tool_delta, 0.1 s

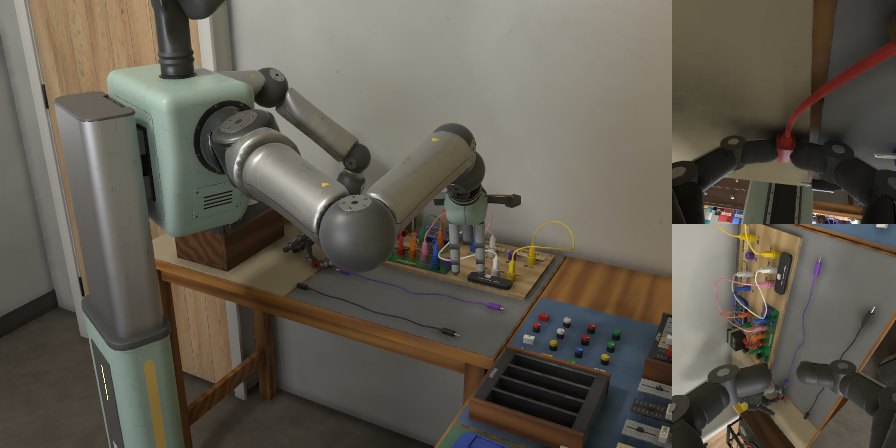R 246 566 1280, 20 71 68, -10 70 -70, 16, tips 0 -18 129, 23 102 130, 0 16 131, -23 102 129. L -74 852 1673, -41 84 -36, 74 8 -66, 6, tips 0 13 128, 23 -102 130, 0 -11 130, -23 -95 136. Base. Camera 849, -1 40 92, 100 3 0

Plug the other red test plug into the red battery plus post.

R500500500500500500499t500500500i500501499m500500500r500500500 L500501501499500501494t500486492i500509507m500522485r500506504 B500500500
